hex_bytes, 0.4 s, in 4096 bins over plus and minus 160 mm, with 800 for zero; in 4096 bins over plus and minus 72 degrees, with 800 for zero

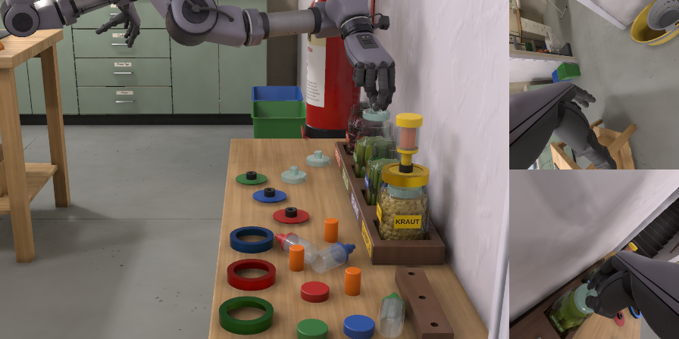R 240 333 1361, 3 100 -6, 34 -7 -94, 9, tips 15 35 123, 22 59 125, 5 59 125, -12 43 56, -28 40 51. L -429 327 2197, -65 73 19, -64 -39 -66, 96, tips 15 12 123, 26 -105 124, 5 -106 125, -16 -106 122, -40 -102 103. Base. Camera 507, 0 33 95, 100 0 0

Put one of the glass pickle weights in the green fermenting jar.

8087E68C97CC7FC7FFFFF800800800800800800800800800800800800800800800800800800800800800000800800800800800800800800800800800800800800800800800800
